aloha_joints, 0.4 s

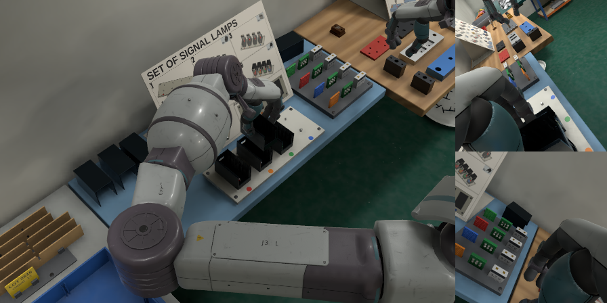R joints 65 99 -47 134 61 -51 51, 540 -429 189, 0 0 -100, 100 -1 0, 27, tips 22 34 153, 29 81 154, 6 81 154. L joints 112 44 -92 107 107 -55 -39, 642 27 154, 0 -1 -100, 7 100 -1, 42, tips 21 -26 153, 29 -88 154, 6 -89 154. Torso joints 440. Base. Camera 62 722 1173, 44 -44 -78, -71 -71 0
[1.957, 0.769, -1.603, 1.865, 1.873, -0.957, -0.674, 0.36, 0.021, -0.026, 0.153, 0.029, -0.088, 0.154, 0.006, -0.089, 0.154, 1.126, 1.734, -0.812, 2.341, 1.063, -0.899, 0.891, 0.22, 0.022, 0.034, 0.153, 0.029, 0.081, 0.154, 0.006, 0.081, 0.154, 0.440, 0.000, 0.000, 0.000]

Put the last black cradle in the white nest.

[1.970, 0.596, -1.628, 1.827, 1.764, -0.882, -0.474, 0.23, 0.022, -0.038, 0.151, 0.030, -0.080, 0.153, 0.006, -0.085, 0.153, 1.125, 1.735, -0.814, 2.341, 1.062, -0.894, 0.892, 0.22, 0.022, 0.034, 0.153, 0.029, 0.081, 0.154, 0.006, 0.082, 0.154, 0.441, 0.000, 0.000, 0.000]
